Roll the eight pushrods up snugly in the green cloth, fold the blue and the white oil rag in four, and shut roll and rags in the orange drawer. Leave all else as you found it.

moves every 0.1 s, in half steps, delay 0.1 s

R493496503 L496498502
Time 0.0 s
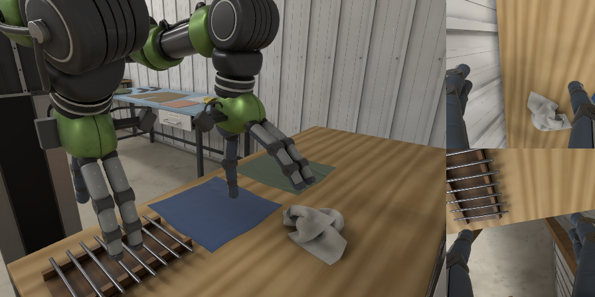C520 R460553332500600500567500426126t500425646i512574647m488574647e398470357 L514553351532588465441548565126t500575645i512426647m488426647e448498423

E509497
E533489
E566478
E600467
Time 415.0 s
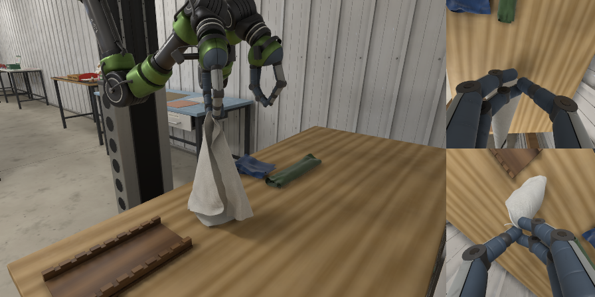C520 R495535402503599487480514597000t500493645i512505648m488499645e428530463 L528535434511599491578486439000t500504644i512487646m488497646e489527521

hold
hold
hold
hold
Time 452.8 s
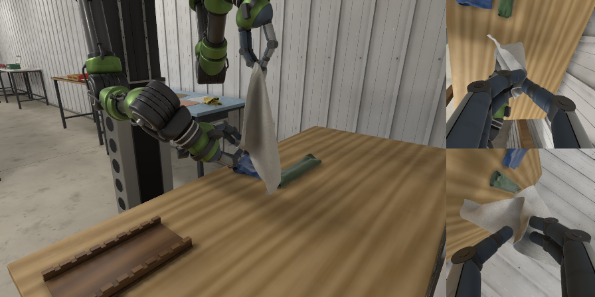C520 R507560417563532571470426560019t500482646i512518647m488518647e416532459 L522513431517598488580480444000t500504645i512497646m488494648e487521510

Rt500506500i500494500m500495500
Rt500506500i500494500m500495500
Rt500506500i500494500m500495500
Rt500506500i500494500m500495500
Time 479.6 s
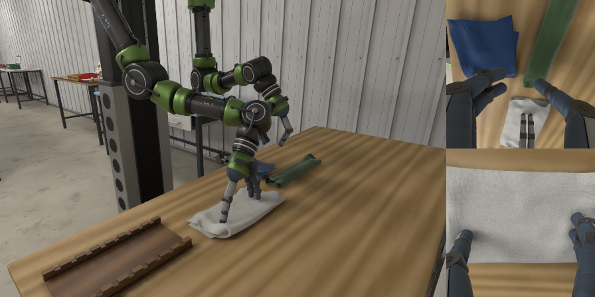C520 R510603418499600501560500580126t500425645i512574647m488574646e443525462 L540576476500600500582500442036t500527645i512474646m488474647e479535558

R497508500
R497506500
hold
hold
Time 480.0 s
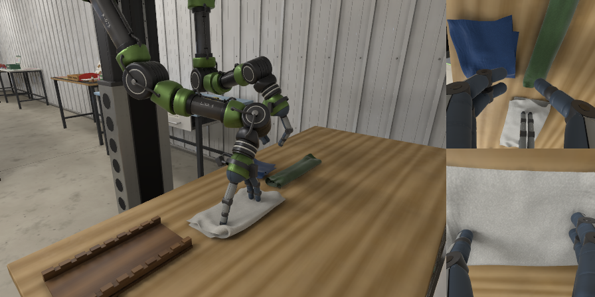C520 R510604418500600501560500580126t500425645i512574647m488574646e443524462 L540576476500600500582500442036t500527645i512474646m488474647e479535558

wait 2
R497502500500498500500
R496502502501494498500
R496502502501490498500
R495502504501486498500
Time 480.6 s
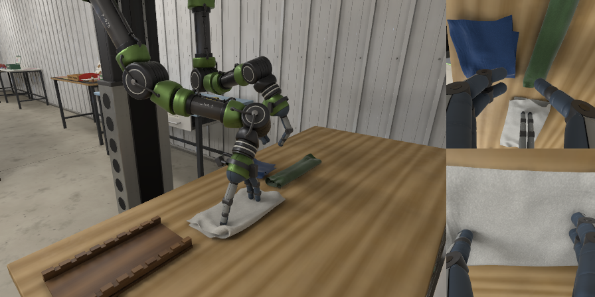C520 R510604418500600501559499581126t500424645i512574647m488574646e443524462 L540576476500600500582500442036t500527645i512474646m488474647e479535558

R495502504501482498500m500500501
R494502505501478498500t500501501
R494502505500474500500t500502501
R494502505500472500500m500499500
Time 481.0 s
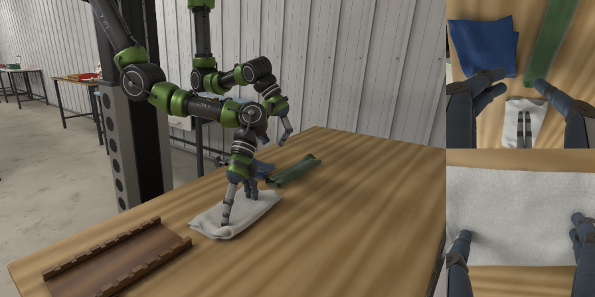C520 R509604419500600501551499586126t500423645i512574647m488575647e441526463 L540576476500600500582500442036t500527645i512474646m488474647e479535558

R494502505500472500500
R494502505501472498500t500502501
R491502506501472498500
R492502507501472498500t500502501
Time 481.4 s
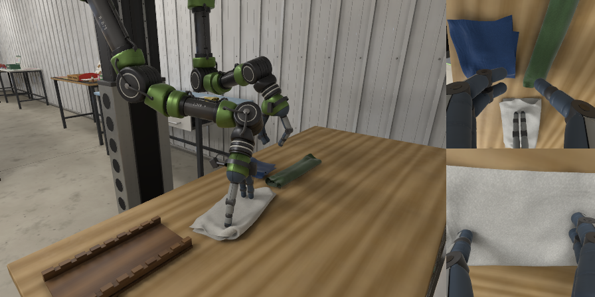C520 R509604419500600501538499593126t500424645i512574647m488574647e437527465 L540576476500600500582500442036t500527645i512474646m488474647e479535557

R492502507500472500500t500503501
R494502505500472500500
R494502505500470500500
R494504505503470500500
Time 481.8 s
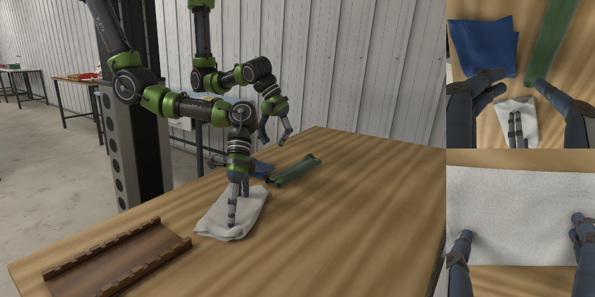C520 R508604420500600501523500597126t500425646i512574647m488574647e434529467 L540576476500600500582500442036t500527645i512474646m488474647e479535557

R492502507503472500500m500500499
R492502507501472498500
R492504507500472500500
R492502507500472500500m500501500
